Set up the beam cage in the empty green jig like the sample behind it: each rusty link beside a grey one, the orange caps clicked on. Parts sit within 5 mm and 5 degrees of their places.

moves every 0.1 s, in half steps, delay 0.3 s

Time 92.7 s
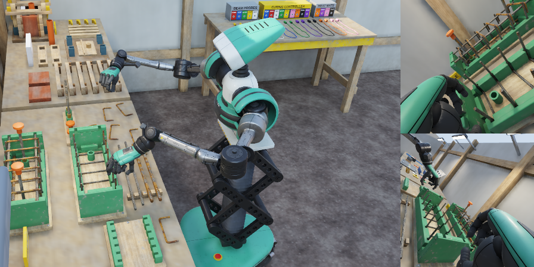C533 R411756726488582444484443420009t518530606i518564608m506543574r490540566l479539560e497748788 L443772597483598494594518530053t517493623i518407626m504442611r490460566l479461559e550729566

hold
L501500502t500498501i500504501m500501500
L500498519t500493501i500511501m500507500
L499498540499500503500t500489501i500514501m500512500
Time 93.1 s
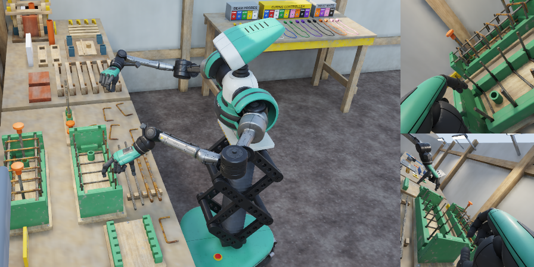C533 R411756726488582444484443420009t518530606i518564608m506543574r490540566l479539560e497748788 L443772597483598494594518530096t515512623i523395624m506394626r490460566l479461559e550729566

L498498568497500505500t500486501i500511500m500512500
L499500591498500507500i500511500m500512500
L499500604499500509500i500511500m500512500e450512527
L499498604497498509500t500497498i500504500m500511500e444512534
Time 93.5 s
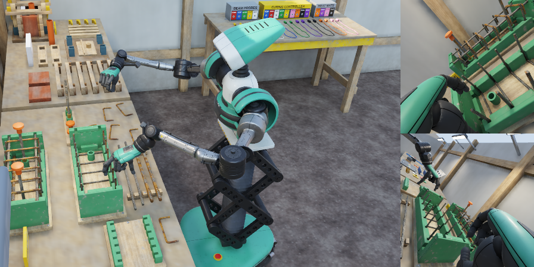C533 R412756726488582444484443420009t518530606i518564608m506543574r490540566l479539560e497748788 L443772601483598494594518530089t515507624i523406626m506401625r490460566l479461559e548729567

L501500603497498509500t500492499i500504500m500505500e443514538
L505502604499500509500t500499500i500501500m500501500e443518544
L520510599498500507500t501487500i500509499m500507499r500500499l500500499e453520541
L539522590497500505500t500497500i500501500m500502500r500500501l500500501e464524537
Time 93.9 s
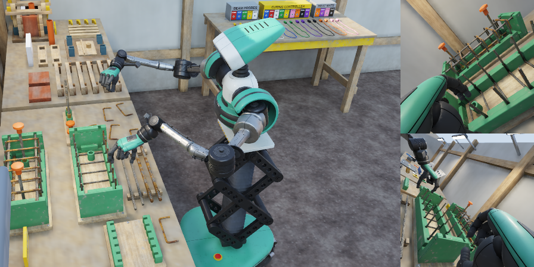C533 R411756726488582444484443420009t518530606i518564608m506543574r490540566l479539560e497748788 L442772621477597492592524530063t515495625i523418626m506416625r490460566l479461559e538732572

L558532571499500504500t500489499i500504499m500505499r500500499l500500499e483526525
L575540553t499501500i500497500m500498500r500500501l500500501e497528511
L584546537e508530504
L586548530t500504500e511530503
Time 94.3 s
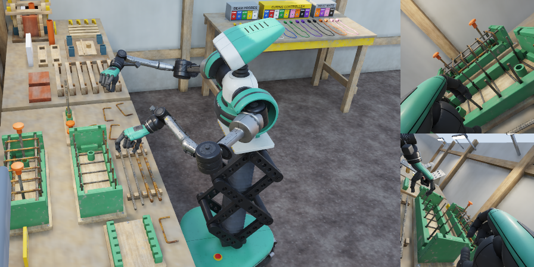C533 R411756726488582444484443420009t518530606i518564608m506543574r490540566l479539560e497748788 L445775641472595490590530531048t516485625i523423625m506422625r490460565l479461559e528736581

L576542525e511526503
L566536520e508524504
L549526515
L534518512
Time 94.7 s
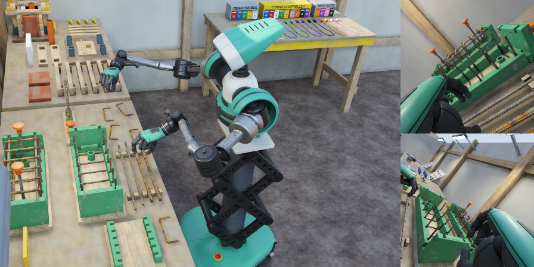C533 R411756726488582444484443420009t518530606i518564608m506543574r490540566l479539560e497748788 L464785651470595490590531531051t515486624i523420625m506420625r490460566l478461560e529744583

L517508507
hold
hold
L499500498
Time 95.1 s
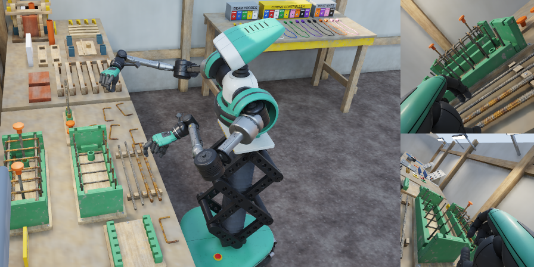C533 R411756726488582444484443420009t518530606i518564608m506543574r490540566l479539560e497748788 L472790654470595490590531531052t515487624i523420625m506420625r490460566l478461560e530747583

Lt500497500i500501500m500501500
L496514495t500494500i500505500m500504500
L491530492
L486548490501498502500t500495500i500505500m500504500
L483558487t500496500i500505500m500504500e509514501
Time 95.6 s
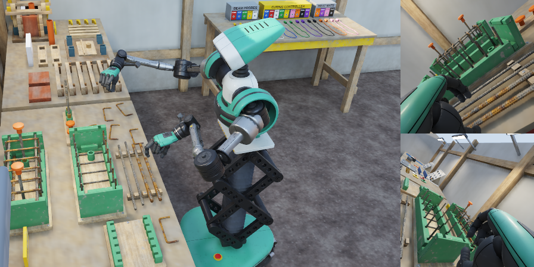C533 R411756726488582444484443420009t518530606i518564608m506543574r490540566l479539560e497748788 L473790654471595490590531531050t515486624i523421625m506420625r490460566l478461560e530747583

L484556489m500504500e507512502
L486546490501500502500t500497500i500504500m500504500e505510503
L490536495t500497500i500504500m500504500
L493526498t500496500i500504500m500504500
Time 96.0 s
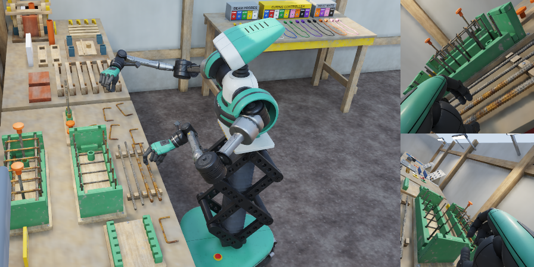C533 R411756726488582444484443420009t518530606i518564608m506543574r490540566l479539560e497748788 L469802652470595490590531532036t515479624i523428625m506427625r490460566l478461560e532751584

L496514499t500496500i500504500m500504500
Lt500496500i500504500m500504500
Lt500496500i500504500m500504500
Lt500496500i500505500m500504500
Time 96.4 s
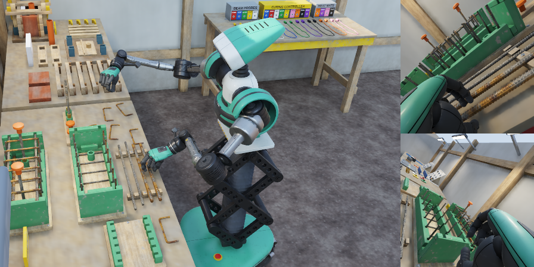C533 R411756726488582444484443420009t518530606i518564608m506543574r490540566l479539560e497748788 L468808651470595490589532532029t515476624i523433625m506431625r490460566l478461560e532752584

Lt500496500i500505500m500504500
Lt500496500i500505500m500504500
Lt500496500i500505500m500504500
Lt499496500i500505500m500504500
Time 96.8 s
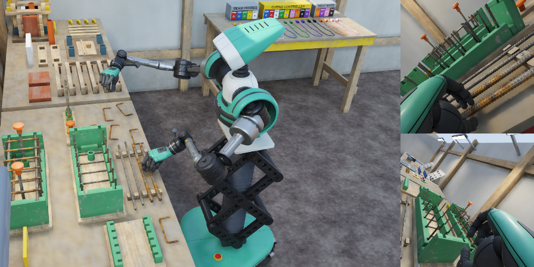C533 R411756726488582444484443420009t518530606i518564608m506543574r490540566l479539560e497748788 L468808651470595490589532532017t515470624i523439625m506437625r490460566l478461560e532752584

Lt499500500i500500499m500504501
Li500499499m500504500
Lt500495499i500504499m500501499
Lt501484495i499509498m500504497r500500498l501500498
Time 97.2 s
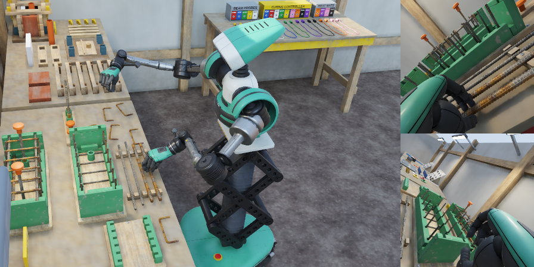C533 R411756726488582444484443420009t518530606i518564608m506543574r490540566l479539560e497748788 L467808651470595490589532532012t515468625i524442626m506441625r490460566l478461560e532752584

Lt503476491i498513496m500508495r500500497l501500497
Lt503474490i497514495m499511495r500500497
Ll502502500
Ll502502500
